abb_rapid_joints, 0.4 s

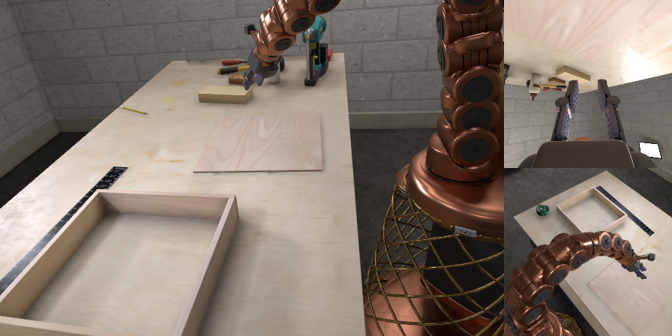R joints 44 4 -3 26 -42 14 -102, 342 -478 191, -6 -67 -74, 100 -6 -3, 30. Torso joints 533. Camera 925 420 557, -44 -73 -52, -82 57 -10
MoveAbsJ [44.2,4.0,-2.9,26.5,-42.3,14.2,-102.0], vmax, fine, tool0;
g_MoveTo 29.9;
Set_torso [532.8];

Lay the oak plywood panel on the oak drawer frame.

MoveAbsJ [50.1,8.5,-8.7,25.5,-40.1,11.7,-89.1], vmax, fine, tool0;
g_MoveTo 0.0;
